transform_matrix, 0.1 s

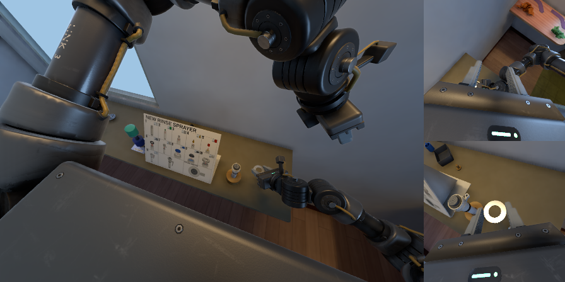R 447 -88 1002, 57 42 -71, 59 -80 0, 47. L 414 -167 1361, 31 -64 -71, -90 -43 0, 54. Camera 119 24 1604, 55 20 -81, 34 -94 0
right matrix: 0.571 0.594 0.566 0.447 0.421 -0.804 0.419 -0.088 0.705 -0.001 -0.709 1.002; gripper: 0.047
left matrix: 0.302 -0.902 0.307 0.414 -0.638 -0.431 -0.638 -0.167 0.708 -0.003 -0.706 1.361; gripper: 0.054

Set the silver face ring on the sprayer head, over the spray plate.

right matrix: 0.528 0.677 0.513 0.406 0.475 -0.736 0.482 -0.047 0.704 -0.011 -0.710 1.024; gripper: 0.043
left matrix: 0.302 -0.902 0.307 0.414 -0.638 -0.431 -0.639 -0.167 0.709 -0.003 -0.706 1.361
